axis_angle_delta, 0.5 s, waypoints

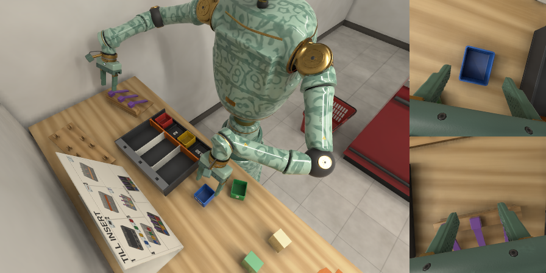R 503 -450 151, 37 9 -92, 24 -97 0, 60. L 476 208 85, 34 3 -94, 8 -100 0, 80. Base. Camera 745 466 857, -42 -44 -79, -74 67 2

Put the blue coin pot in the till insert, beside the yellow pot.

right position: 0.0 0.0 0.0
left position: 1.5 0.2 -4.3; rotation: 0.14 -0.14 -0.98 0.4
